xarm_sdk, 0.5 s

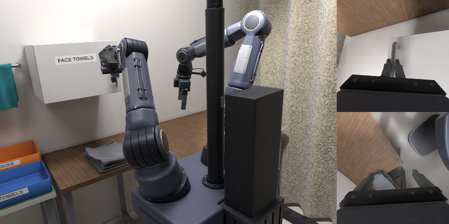R 362 -217 361, 18 0 -98, -80 58 -15, 110. L 721 -76 479, 70 -48 -53, 56 83 0, 12. Base. Camera -521 578 665, 75 -60 -28, -64 -77 -6
right.set_servo_cartesian([362.3, -216.6, 360.5, -171.6, 6.1, -125.0])
right.set_gripper_position(847)
left.set_servo_cartesian([721.3, -75.9, 479.4, -179.7, 58.0, 146.1])
left.set_gripper_position(92)
base.move(0.0, 0.0, 0.0)

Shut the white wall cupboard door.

right.set_servo_cartesian([362.2, -216.7, 360.6, -171.6, 6.2, -125.0])
left.set_servo_cartesian([729.9, -78.8, 479.4, -180.6, 58.0, 145.2])
left.set_gripper_position(69)
base.move(-0.1, 0.1, 0.0)
